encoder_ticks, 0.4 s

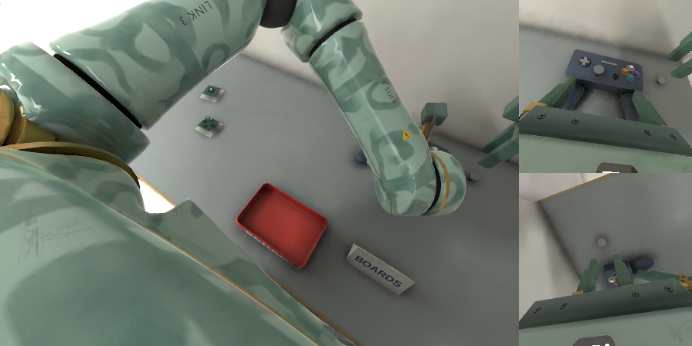R joints 109 15 -100 63 -113 104 -81, 612 -105 76, 1 0 -100, -100 -8 -1, 28. L joints 111 6 -117 112 73 -104 155, 534 8 42, 79 6 -60, 8 -100 0, 103. Torso joints 259. Base. Head 42 58. Camera 147 46 399, 39 35 -85, 67 -74 0
3288,2220,911,2762,768,3236,1130,28,3316,2121,718,3321,2883,866,3807,103,259,0,0,2048,2530,2711

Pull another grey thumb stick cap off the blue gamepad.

3289,2103,924,2732,771,3246,1212,28,3303,2124,715,3309,2880,890,3788,103,258,0,0,2048,2529,2711
